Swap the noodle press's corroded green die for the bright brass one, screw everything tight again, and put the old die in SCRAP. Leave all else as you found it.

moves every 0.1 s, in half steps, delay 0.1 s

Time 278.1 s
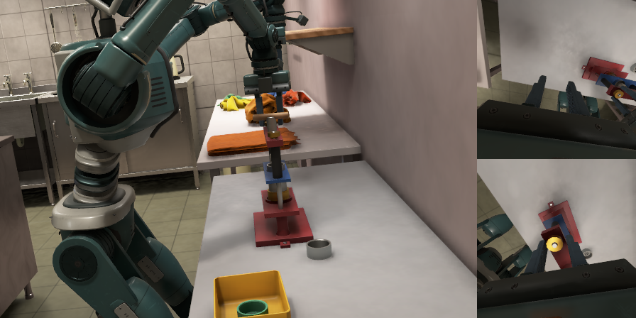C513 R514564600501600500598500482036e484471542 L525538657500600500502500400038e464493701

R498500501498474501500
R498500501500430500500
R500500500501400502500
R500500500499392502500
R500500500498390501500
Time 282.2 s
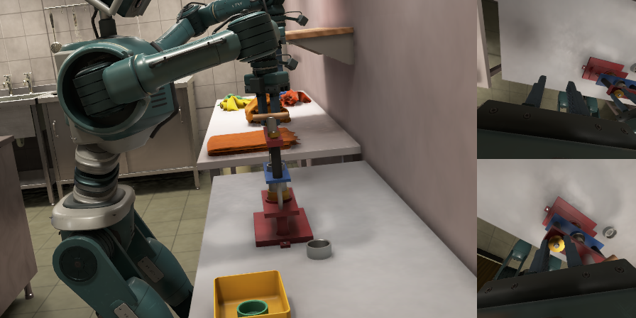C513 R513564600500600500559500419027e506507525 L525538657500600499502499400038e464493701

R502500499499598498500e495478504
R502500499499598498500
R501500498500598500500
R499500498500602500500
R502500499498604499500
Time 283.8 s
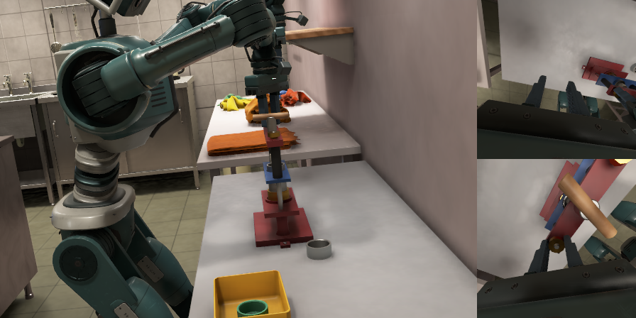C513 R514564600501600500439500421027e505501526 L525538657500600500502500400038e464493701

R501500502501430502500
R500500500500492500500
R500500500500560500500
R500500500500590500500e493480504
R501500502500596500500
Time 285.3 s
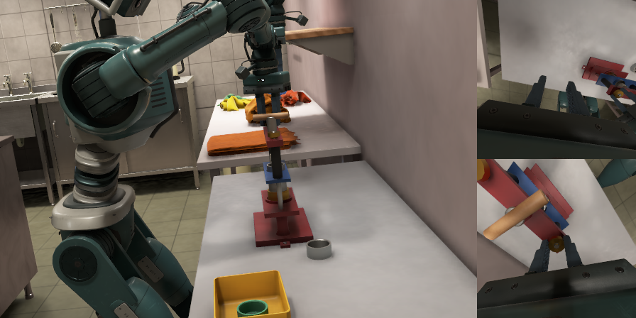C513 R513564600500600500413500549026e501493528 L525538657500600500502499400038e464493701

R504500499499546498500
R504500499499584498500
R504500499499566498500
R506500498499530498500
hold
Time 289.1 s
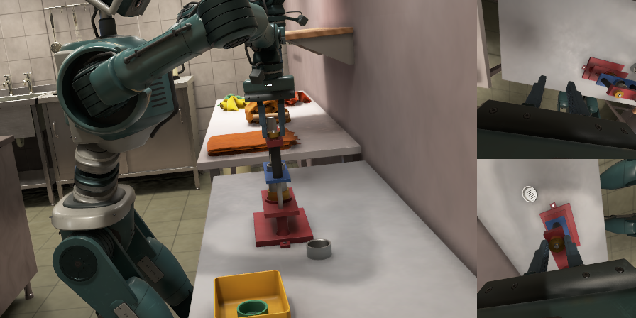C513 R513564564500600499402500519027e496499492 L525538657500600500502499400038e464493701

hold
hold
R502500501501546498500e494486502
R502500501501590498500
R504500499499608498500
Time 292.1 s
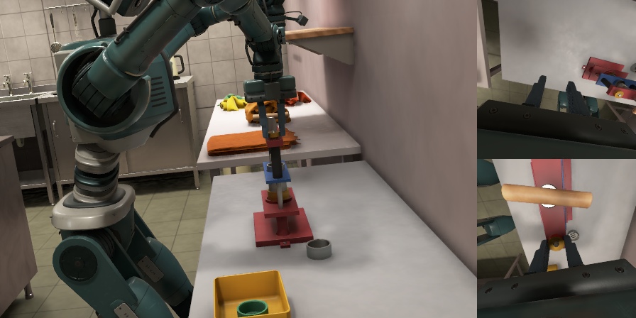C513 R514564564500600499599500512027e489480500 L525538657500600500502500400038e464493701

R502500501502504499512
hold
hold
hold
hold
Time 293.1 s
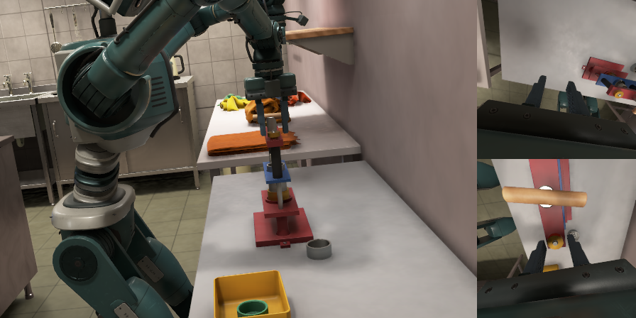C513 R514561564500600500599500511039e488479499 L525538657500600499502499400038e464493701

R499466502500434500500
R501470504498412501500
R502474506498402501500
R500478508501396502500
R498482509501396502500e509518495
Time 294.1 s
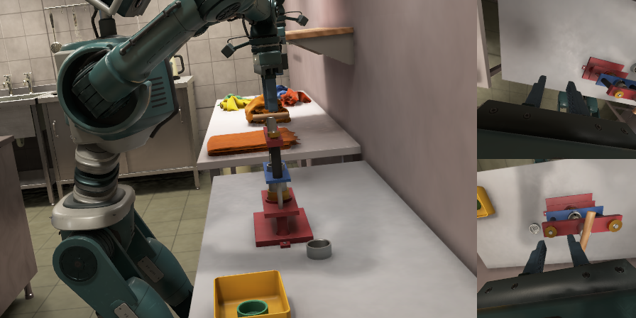C513 R513549569500600499468501595039e493488497 L525538657500600500502500400038e464493701

R501492518500396500500
R499496519501396502500
R499496519501396502500e514516513
R499496519501396502500
R499498519500396500500
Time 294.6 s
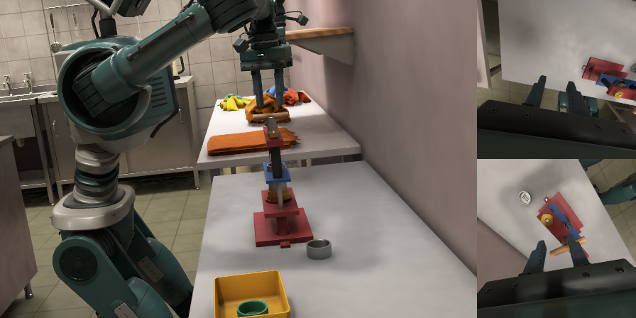C513 R513548573500600500404500527039e498493500 L525538657500600500502500400038e464493701

R499500519500396500500
R500500521500396500500
R500502521501396502500
R500504521499394502500e512516522
R498508521498394501500e512518522
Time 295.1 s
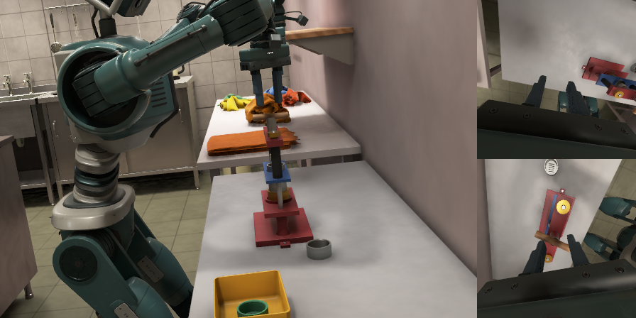C513 R513548579500600500424500435039e502499505 L525538657500600500502500400038e464493701

R498514521500400500500e512520520
R500530515501416502500
R500542508501436502500
R499550504500464500500
R498552501
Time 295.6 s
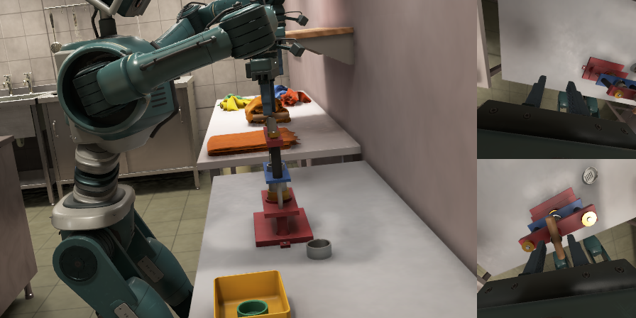C513 R513557582500600500482500402039e505507508 L525538657500600499502499400038e464493701

R499544498500498500500
R500532500500500500460
R500516500
hold
hold
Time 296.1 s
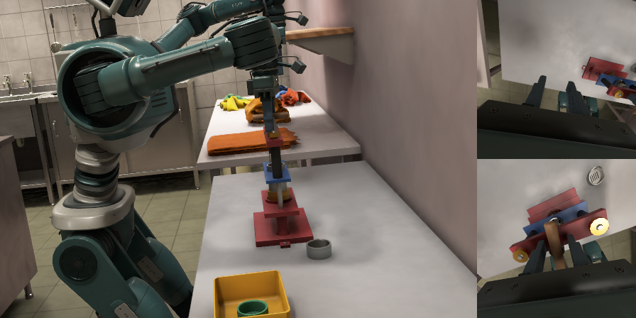C513 R513564582500600499483499401039e505510508 L525538657500600499502499400038e464493701

hold
hold
hold
hold
hold
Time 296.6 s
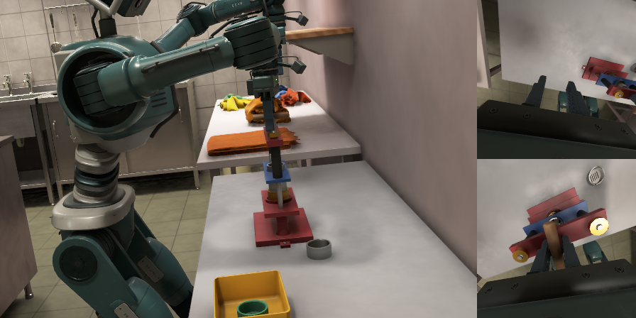C513 R513564582500600499483499402022e505510508 L525538657500600499502499400038e464493701

hold
R502500499502542499500
R502500499502584499500
R500500500499602498500
R500500500499602498500e496480501
R502500499499602498500
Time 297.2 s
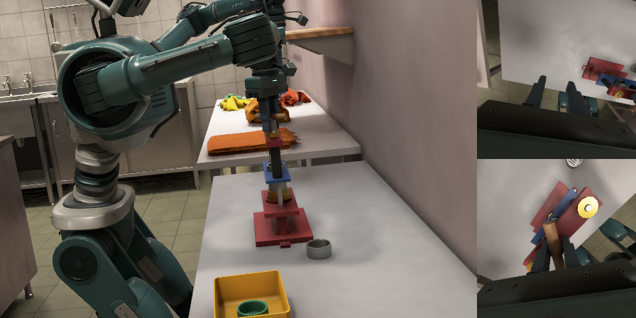C513 R513564583500600500424500435022e505508508 L525538657500600499502499400038e464493701

R499500498500602500500
R499500498500604500500
R499500498499604498500
R498500499499606498500e494478502
R497500497498600501500
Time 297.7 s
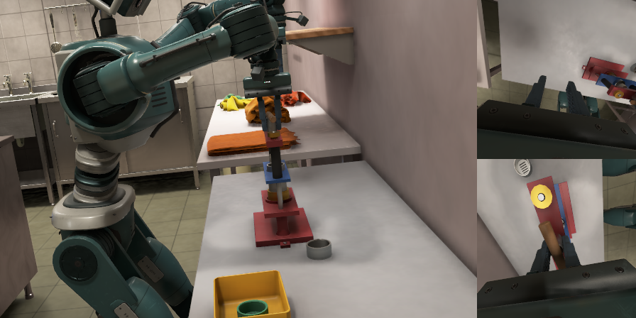C513 R514564583501600500402501522022e504504508 L525538658500600499502499400038e464493701

R495500495499566502500
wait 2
R498500499500512500500
hold
R498500499500512500523
hold
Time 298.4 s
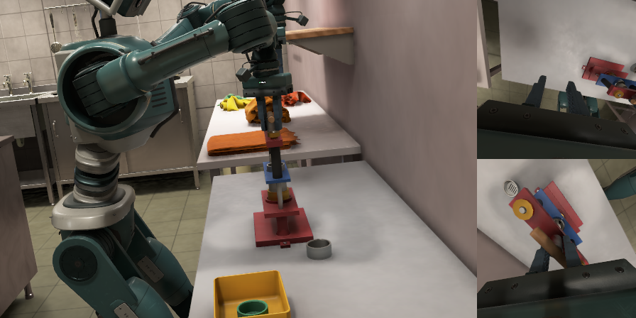C513 R513564582501600500410501545025e503502509 L525538657500600499502499400038e464493701

hold
hold
hold
hold
R500498500
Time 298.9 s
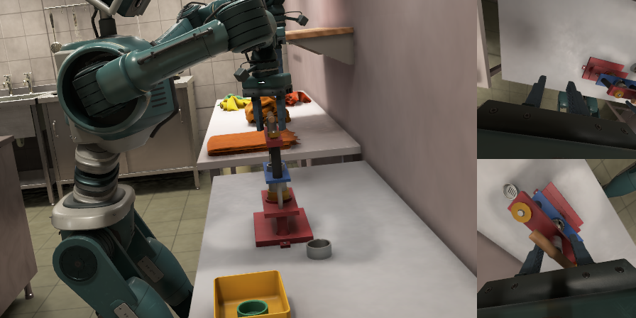C513 R513564582501600500413501549048e503502508 L525538657500600499502499400038e464493701

R500484500
R500468500
R498450501
R498436499
R491428475
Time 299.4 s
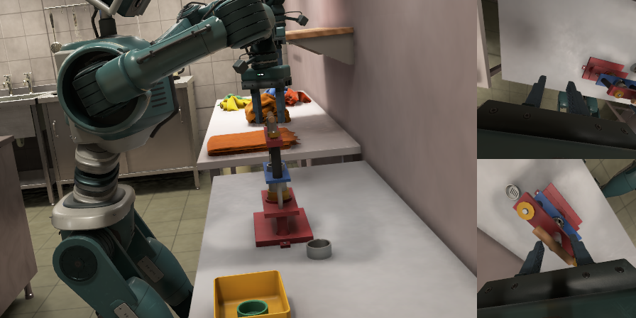C513 R513556582501600500413501549048e502498508 L525538657500600499502499400038e464493701

R480432452
R469450428
R463468411e460488416
R461482403e453498407
R461490403499500502500e450508408
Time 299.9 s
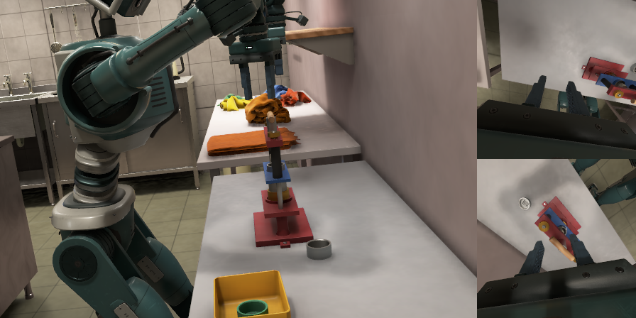C513 R506542565501600500413501549048e492493489 L525538657500600499502499400038e464493701

R462496407
R464500415
R474500435
R482500457
R490502480
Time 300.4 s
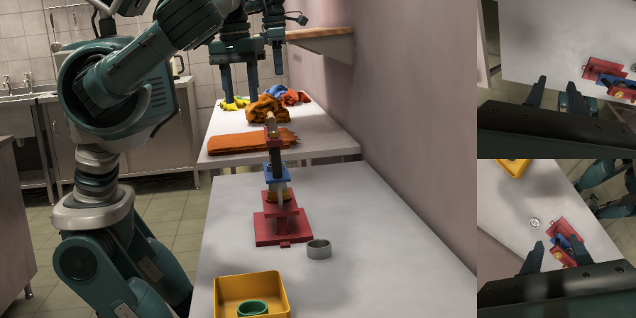C513 R497541543501600500413501549048e480498471 L525538657500600499502499400038e464493701

hold
R500500500
hold
hold
hold
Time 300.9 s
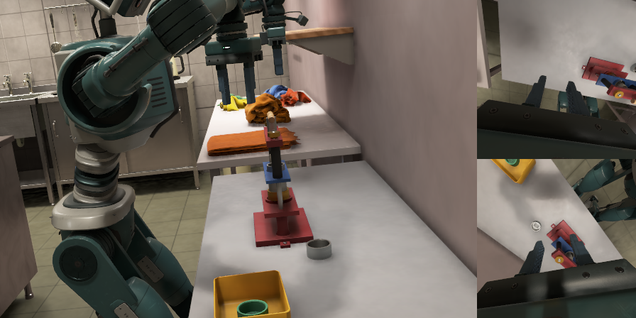C513 R496541542500600499413500549048e480498470 L525538657500600499502499400038e464493701

hold
hold
hold
hold
hold
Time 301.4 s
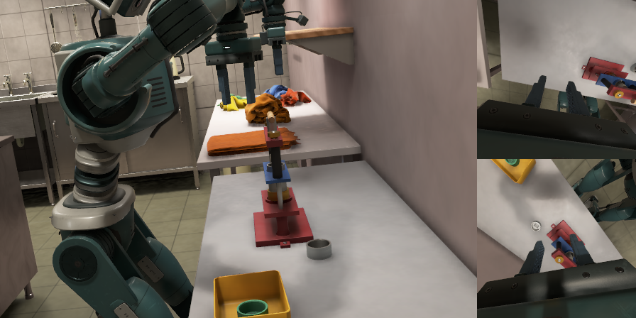C513 R496541542500600499413501549048e480498470 L525538657500600499502499400038e464493701

done
